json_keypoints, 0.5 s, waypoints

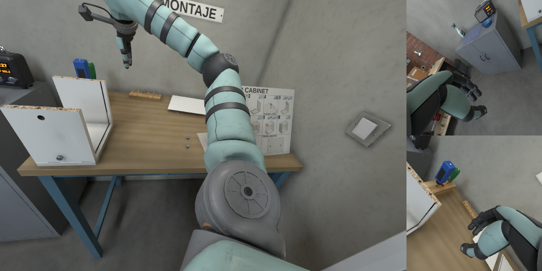R 530 -529 293, -3 0 -100, 60 -80 -2, 26, tips 12 20 104, 20 59 105, 5 58 105. L 401 328 304, 0 0 -100, -97 26 0, 18, tips 13 -24 104, 20 -54 105, 5 -54 105. Base. Head -70 33. Camera 120 -84 453, 19 -79 -59, -92 -35 17
{"right": {"points": [533.5, -528.9, 412.6, 516.3, -510.7, 293.0, 543.9, -547.2, 292.2], "thumb": [12.4, 20.3, 104.1], "index": [20.0, 58.9, 104.9], "middle": [5.0, 58.3, 105.3]}, "left": {"points": [401.3, 327.5, 423.6, 382.9, 332.5, 303.7, 419.1, 322.7, 303.6], "thumb": [12.7, -24.1, 104.3], "index": [20.0, -54.0, 105.0], "middle": [5.5, -54.5, 105.3]}, "base": [0.0, 0.0, 0.000], "head": [-1.216, 0.573]}

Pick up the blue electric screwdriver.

{"right": {"points": [531.3, -527.2, 413.8, 515.0, -509.4, 294.0, 542.7, -546.0, 293.6], "thumb": [12.7, 20.0, 104.6]}, "left": {"points": [399.4, 328.8, 423.6, 381.4, 333.7, 303.5, 417.6, 323.9, 303.6], "thumb": [12.5, -24.0, 104.4], "index": [20.1, -54.2, 105.1], "middle": [5.4, -54.3, 105.5]}, "base": [61.6, -18.4, 0.002]}
